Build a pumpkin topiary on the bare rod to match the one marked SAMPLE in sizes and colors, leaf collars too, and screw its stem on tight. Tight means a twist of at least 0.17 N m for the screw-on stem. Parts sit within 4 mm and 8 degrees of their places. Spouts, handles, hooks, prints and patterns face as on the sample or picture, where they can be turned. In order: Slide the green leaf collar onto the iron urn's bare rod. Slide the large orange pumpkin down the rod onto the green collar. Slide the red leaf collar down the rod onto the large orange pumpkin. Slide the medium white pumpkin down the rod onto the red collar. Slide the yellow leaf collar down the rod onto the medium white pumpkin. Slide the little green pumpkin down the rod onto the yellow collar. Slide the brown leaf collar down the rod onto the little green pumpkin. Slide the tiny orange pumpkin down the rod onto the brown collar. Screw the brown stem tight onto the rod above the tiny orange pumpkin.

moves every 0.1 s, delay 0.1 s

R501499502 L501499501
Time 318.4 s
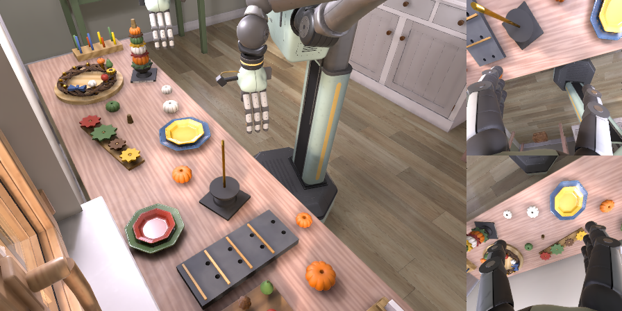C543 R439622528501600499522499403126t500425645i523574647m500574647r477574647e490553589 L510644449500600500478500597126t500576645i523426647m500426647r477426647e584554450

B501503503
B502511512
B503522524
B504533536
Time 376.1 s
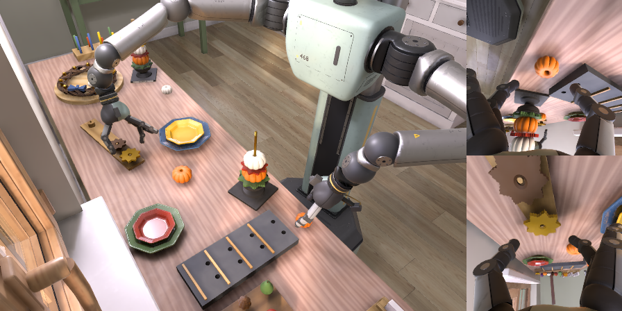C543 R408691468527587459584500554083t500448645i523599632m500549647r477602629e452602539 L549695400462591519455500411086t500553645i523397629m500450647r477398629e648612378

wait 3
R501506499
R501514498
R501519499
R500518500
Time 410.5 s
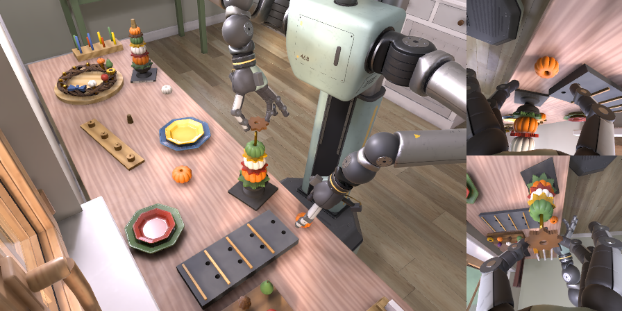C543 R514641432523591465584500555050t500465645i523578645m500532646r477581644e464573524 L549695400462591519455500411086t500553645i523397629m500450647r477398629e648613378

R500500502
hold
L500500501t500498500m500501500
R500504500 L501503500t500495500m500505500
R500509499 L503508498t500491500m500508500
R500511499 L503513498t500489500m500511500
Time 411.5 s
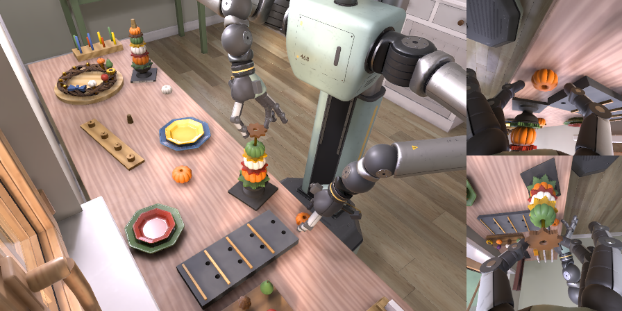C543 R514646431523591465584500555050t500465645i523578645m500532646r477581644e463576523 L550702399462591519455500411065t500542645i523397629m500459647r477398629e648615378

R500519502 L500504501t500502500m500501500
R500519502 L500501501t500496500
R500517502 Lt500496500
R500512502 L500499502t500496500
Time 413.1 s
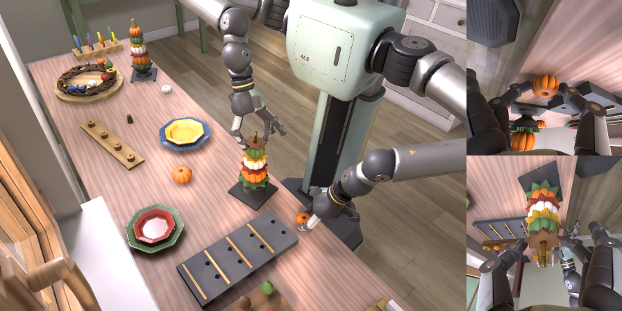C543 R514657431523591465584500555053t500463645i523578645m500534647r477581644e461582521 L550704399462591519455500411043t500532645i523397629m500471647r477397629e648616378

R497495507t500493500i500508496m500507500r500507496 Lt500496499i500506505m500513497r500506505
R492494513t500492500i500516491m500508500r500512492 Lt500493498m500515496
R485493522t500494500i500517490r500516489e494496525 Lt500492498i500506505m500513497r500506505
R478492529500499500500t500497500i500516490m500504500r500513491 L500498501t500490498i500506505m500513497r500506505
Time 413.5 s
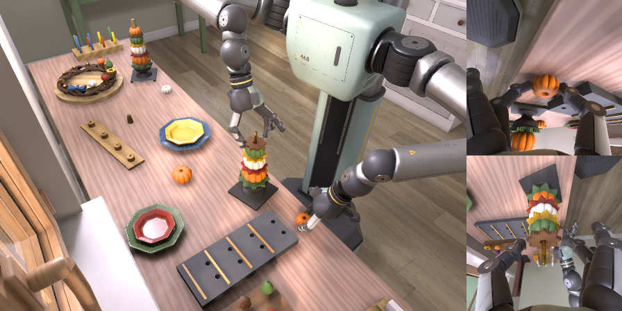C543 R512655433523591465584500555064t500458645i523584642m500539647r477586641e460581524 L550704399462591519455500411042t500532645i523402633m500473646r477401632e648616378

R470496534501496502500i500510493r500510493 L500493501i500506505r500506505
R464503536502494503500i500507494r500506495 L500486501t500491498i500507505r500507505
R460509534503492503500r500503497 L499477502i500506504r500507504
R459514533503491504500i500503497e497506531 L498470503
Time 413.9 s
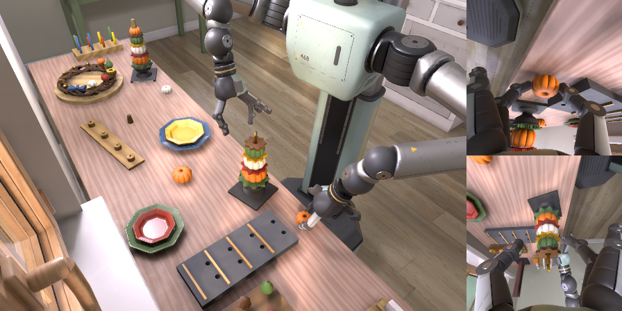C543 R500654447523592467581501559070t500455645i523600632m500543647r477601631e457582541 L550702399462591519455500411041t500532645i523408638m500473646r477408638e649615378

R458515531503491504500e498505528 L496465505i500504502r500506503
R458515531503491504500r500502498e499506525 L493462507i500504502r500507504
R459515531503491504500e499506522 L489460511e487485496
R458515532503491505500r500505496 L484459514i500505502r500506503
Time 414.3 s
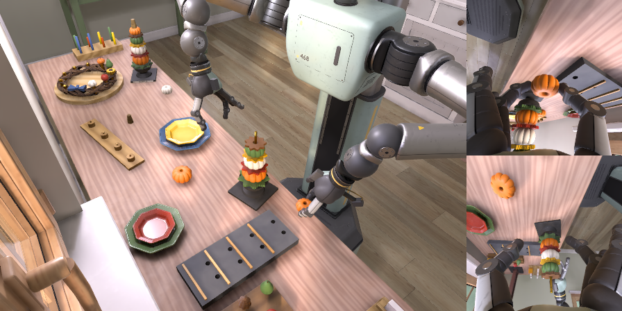C543 R482661461522594474572503569070t500455645i523602629m500543647r477598633e456585554 L548687400462591519455500411041t500532645i523414641m500473646r477416642e649611378

R458514531503490505500 L480459518
R459515531503490504500 L478460520i500505502
R459515531503491504500 L477459520i500504502r500502501
R459514531503491505500r500502498e502501511 L477459521
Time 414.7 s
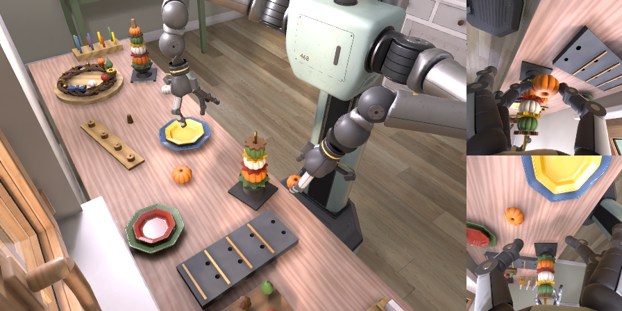C543 R463668474519596480561504579070t500455645i523602629m500543647r477601631e456588562 L540670408462591519455500411041t500532645i523419644m500473646r477421645e639604375

R459514530503491505500 L477460522e466474498
R460514530503491505500 L476461522
R460514531503491504500r500502498 L474462522500501500500
R459515530502491504500r500503497 L474465523
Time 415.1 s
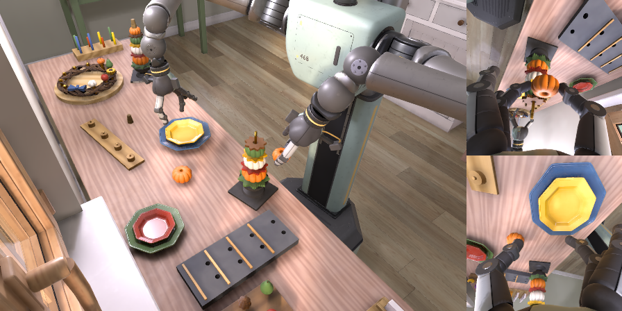C543 R445675488515598487549504587070t500455645i523602629m500543647r477601631e456589567 L530652417462591519455500411041t500532645i523422645m500473646r477422645e624593374

R459515530502491505500 L475471522
R460515531503490505500 L478477521
R460514530503490505500e499501495 L483484516e478481508
R460514529503491504500 L488491511e487481508
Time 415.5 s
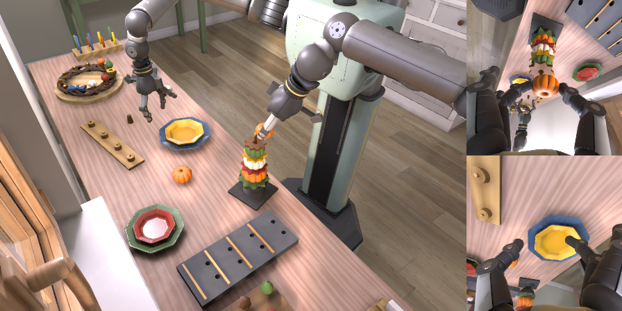C543 R426682502511599492537504593070t500455645i523602629m500543647r477601631e456592569 L519640427463591519454500411041t500532645i523422645m500473646r477422645e609584376

R460513529503491505500 L493495507e492488505
R461514530503491505500 L497497504
R463514527502492504500
R466512525502492504500 L501499500
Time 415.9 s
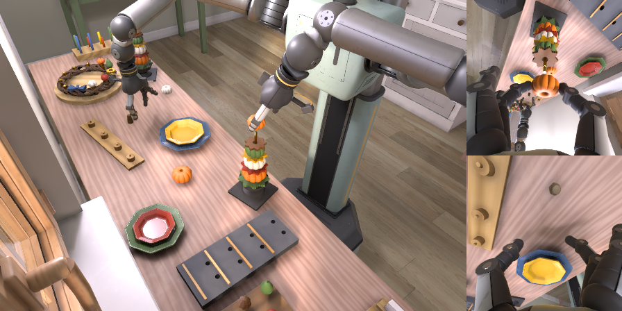C543 R408688515505600497523502597070t500455645i523602629m500543647r477601631e455593566 L514637430463591519454500411041t500532645i523422645m500473646r477422645e605578378

R474509519502494504500e496511490
R482506514501496503500e497511494
R489503509501497502500
R494501505
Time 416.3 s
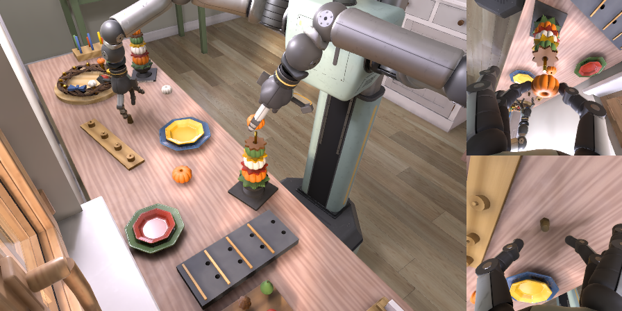C543 R396693524501600500514500599070t500455645i523602629m500543647r477601631e454597563 L514637430463591519454500411041t500532645i523422645m500473646r477422645e605579378

R499500502
hold
hold
hold
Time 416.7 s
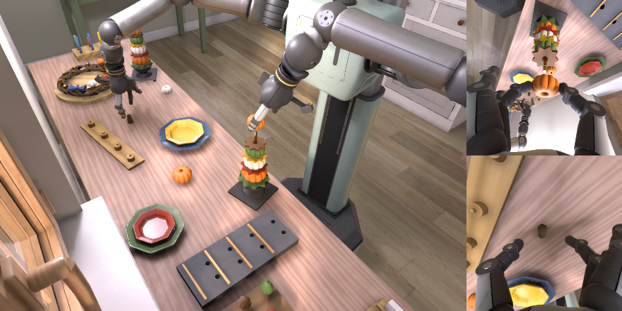C543 R394694525500600500512500599070t500455645i523602629m500543647r477601631e454597563 L514637430463591519454500411041t500532645i523422645m500473646r477422645e605579378

hold
hold
hold
R502498499 L503500499
R503498498
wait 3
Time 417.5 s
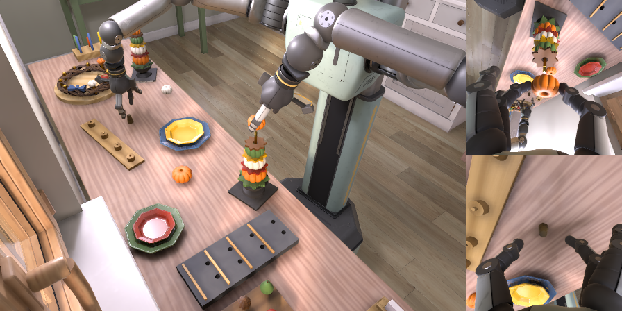C543 R394694525500600500512500599070t500455645i523602629m500543647r477601631e454597563 L515637430463591519454500411041t500532645i523422645m500473646r477422645e606579378

R501503500t500503500m500497500r500502498 L501504501
R502509499t500506500m500494500 L502509501
R502515498t500510500m500491500 L502511501
R501517498t500511500m500489500e497516495 L502510501
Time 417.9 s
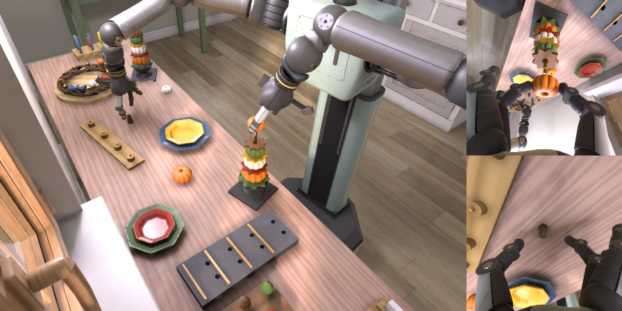C543 R394696525500600500513499599066t500457645i523602629m500541647r477600631e454598562 L515639430463591519454500411041t500532645i523422645m500473646r477422645e605580378

R501515500t500512500m500488500 L502508501
R502511501t500503499i500499501m500495499r500502498 L502507501
R502506500t500506499i500497503m500490498r500500499 L502510500
R502504500t500502500i500501500m500498500r500503497 L502514500
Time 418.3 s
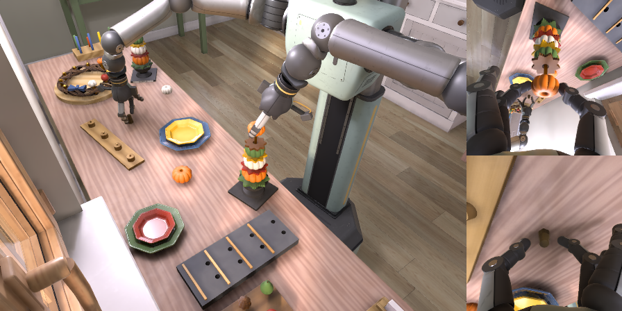C543 R394703524500600501513499599043t500468645i523602629m500529647r477600632e453603561 L515643431463591519454500411041t500532645i523422645m500473646r477422645e605582377

Rt500501500m500499500 L501516500
Rt500504500i500499501m500495500r500504497 L501515500
Rt500502500i500500499m500500501r500504496 L502511500
Rt500502500i500500499m500496500r500503497 L502506500
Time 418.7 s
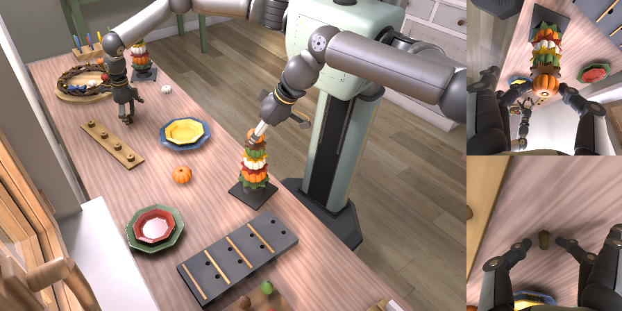C543 R394704524500600501513499599038t500470645i523602630m500526646r477599632e453603561 L515650430463591519454500411041t500532645i523422645m500473646r477422645e604585376

Ri500502498m500503500r500502498 L502502500
Ri500502498m500502500
hold
hold
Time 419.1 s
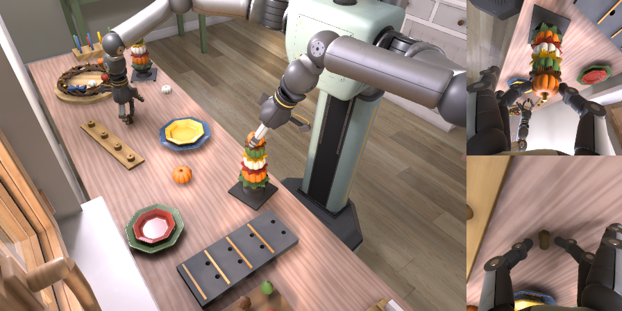C543 R394704524500600500513500599036t500472645i523599632m500526646r477602629e453603561 L515652430463591519454500411041t500532645i523422645m500473646r477422645e604586376

Rt500501500i500504496m500499500 Lt500494499m500511498
Rt500504500i500504496m500495500 Lt500498500m500504500
Rt500508500m500491500 L501498500t500501500m500499500
Rt500511500m500489500
Rt500501500m500497499 Lt500501500
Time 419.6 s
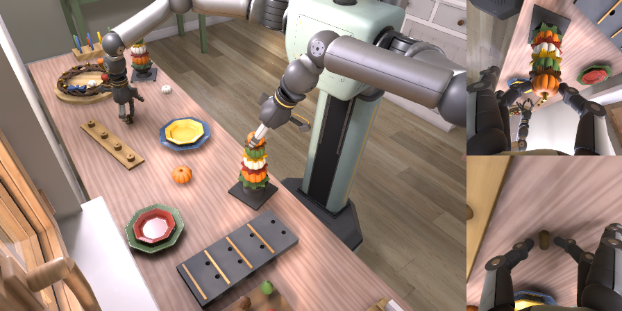C543 R394704524500600500513500599030t500475645i523598633m500522647r477602629e453603561 L515652430463591519454500411043t500533645i523422645m500472647r477422645e604586376

Rt500505499i500502498m500492498r500497503 Lt500501500m500499500
Rt500501500i500504496m500498500r500501500 Lt500503500m500497500
Rt500504501i500505496m500498501 Lt500508500i500492496m500491500r500492496
Rt500500501m500501500r500501499 Li500485491r500486492
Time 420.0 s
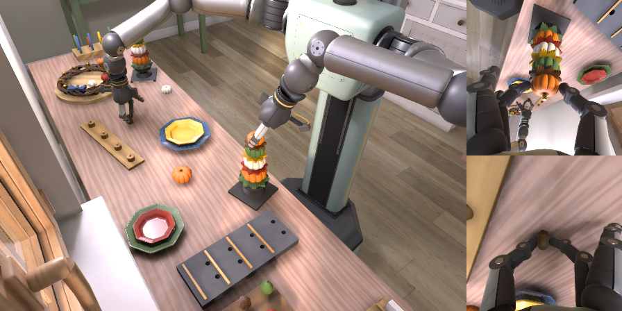C543 R394704524500600500513500599017t500480644i523597634m500515646r477602630e453603561 L515651430463591519454500411046t500534645i523422645m500470647r477422645e604586376

Rt500503499i500503497m500495498r500499501 Lt500505500i500484490r500483489
Rt500505497i500498501m500489495r500496503 Lt500502500i500485490r500487491
Rt500507497i500494505m500488495r500493506 Li500488492r500489492
Rt500508497i500494505m500488496r500493505 Li500492494
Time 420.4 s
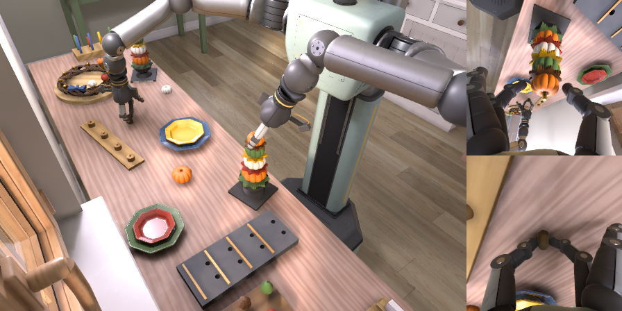C543 R394704524500600500513500599015t500481645i523598633m500514646r477600631e453603561 L515651430463591519454500411060t500540645i523406636m500462647r477407636e604586376

Ri500496503r500494505 L502499500i500496496r500495496
Ri500496503m500490497r500493505 L502498500i500498498r500496497
Rr500493504
L502498500
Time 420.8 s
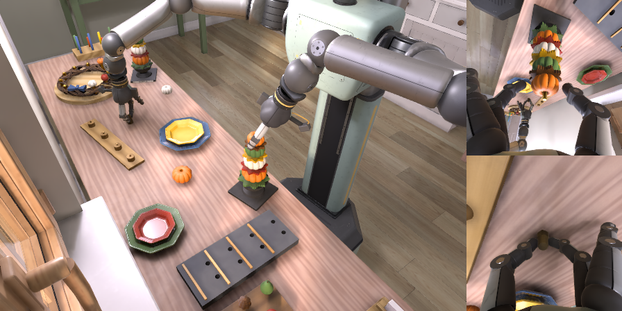C543 R394704524500600500513500599014t500481644i523592638m500513646r477593637e453603561 L515651430463591519454500411060t500540645i523399630m500462647r477399631e604586376

Ri500498501m500489496r500495503 L507496497
Rr500493504 L514494494
L524492489
R502497500i500497502r500496502 L532492483
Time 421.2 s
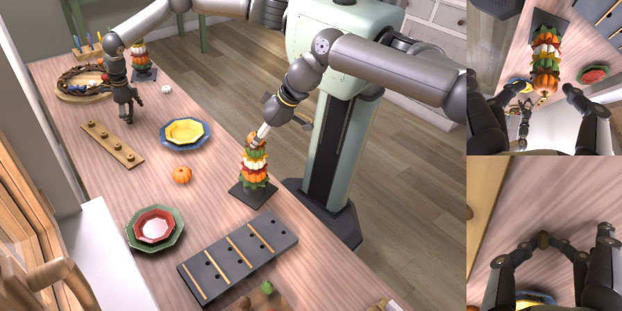C543 R394704524500600500513500599014t500481644i523588640m500513646r477585642e453603561 L517650429462591519454500411060t500540645i523398629m500462647r477397629e607586376

R502492500 L538498477501502501500e549510499
R503485499500499500500i500496502r500498501 L541506471501504502500e557517501
R508475495500497500500i500499500r500498501 L542514468502505502500
R515469489500494501500 L540519468502505502500
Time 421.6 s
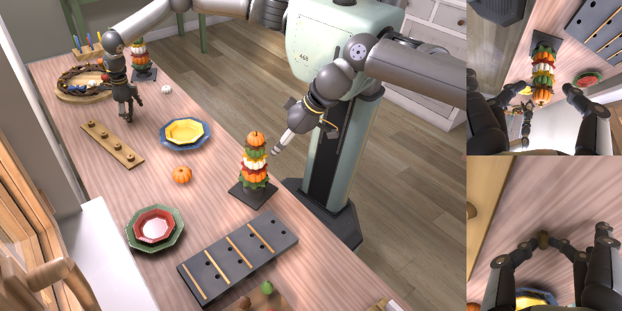C543 R394701524500600500512500599014t500481644i523586642m500513646r477581644e453602562 L532649419462590521452500412060t500540645i523398629m500462647r477397629e628591375

R527472481500489500500i500497501 L539522468501506502500
R536477474500485500500 L538521468501506502500
R540479471500484500500i500495502r500499500 L534518471501505502500
R541479470500483500500i500495502e502486497 L530516475501504501500
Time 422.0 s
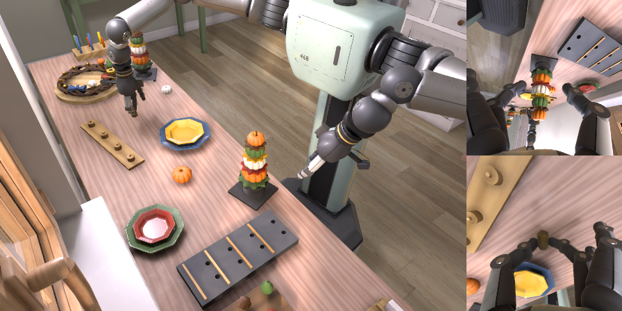C543 R405690516500600500497500600014t500481644i523583643m500513646r477579645e455596566 L549658405461588527445500417060t500540645i523398629m500462647r477397629e651602379

R541479470500483500500e502484493 L523512481500503501500
R540479470500484500500e501486489 L516508487500502501500
R540480470500484499500e502481486 L510505492
R540480470500483499500e503478482 L506503496500501500500
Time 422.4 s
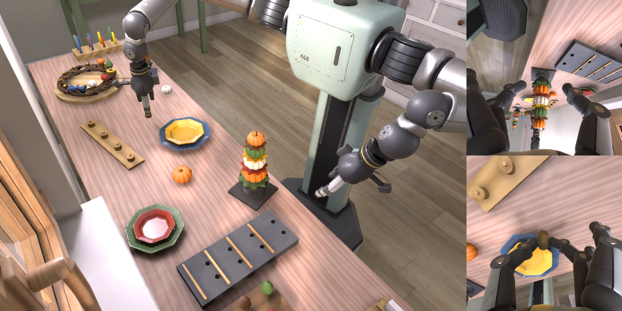C543 R422681502499600500472500596014t500481644i523578644m500513646r477578645e456590565 L559664396460587530441500420060t500540645i523398629m500462647r477397629e662607384

R540479471500483499500e503481481 L503501498
R540479471500483500500e505477478
R540479470500483500500e507475476
R540479470500484499500e506480475
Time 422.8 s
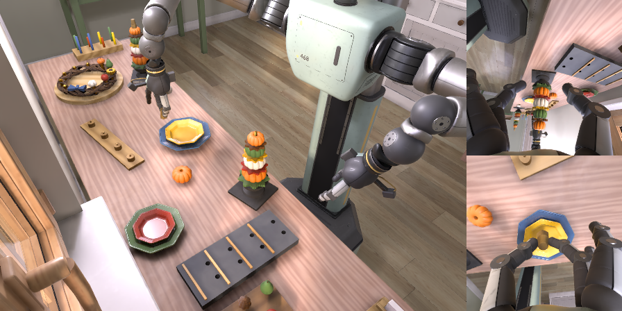C543 R439672489499600500449499586014t500481644i523578645m500513646r477578645e457580558 L560665395460587530440500420060t500540645i523398629m500462647r477397629e663608385

R540480470500484499500e506484474
R540479470500483500500e510478472
R541480471500483500500e515474470
R540479471500484499500e515476470
